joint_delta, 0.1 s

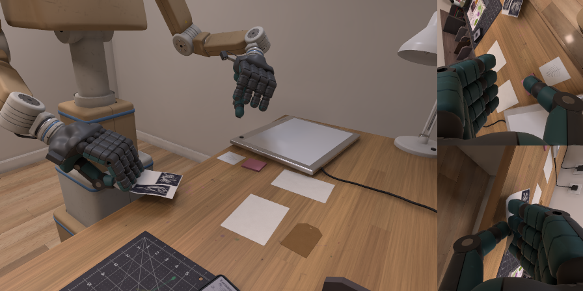R joints -31 -2 104 58 -41 -76, 358 -153 61, 72 44 -54, 46 29 84, 0, tips 0 -13 181, 43 7 184, 14 7 184, -14 7 184, -43 7 184. L joints 0 29 99 75 -74 -38, 459 216 180, 30 -72 -63, -65 33 -68, 45, tips 0 37 181, 43 -34 183, 14 -34 183, -14 -34 183, -43 -34 183. Torso joints 662. Camera 860 -484 405, -53 74 -41, 81 59 3

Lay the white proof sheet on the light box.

R542543528487413540500t500504498i500498499m500498499r500498499l500498499 L523472472501468416501t500500500i500500501m500500501r500500501l500500501
